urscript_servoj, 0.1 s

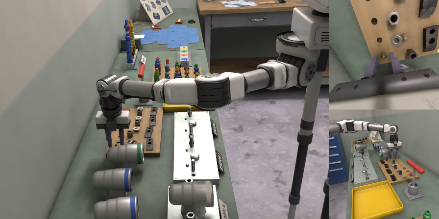R joints -43 96 100 77 82 81 58, 847 53 42, 1 -1 -100, -100 0 -1, 31. Torso joints 624. Base. Camera 600 1145 746, 6 -88 -46, -100 -4 -5
servoj([-0.7470, 1.6671, 1.7456, 1.3368, 1.4314, 1.4153, 1.0040])
rq_move(182)
set_torso([0.624])
set_base([0.000, 0.000, 0.0000])

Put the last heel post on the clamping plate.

servoj([-0.7451, 1.6541, 1.7558, 1.3348, 1.4415, 1.4017, 1.0033])
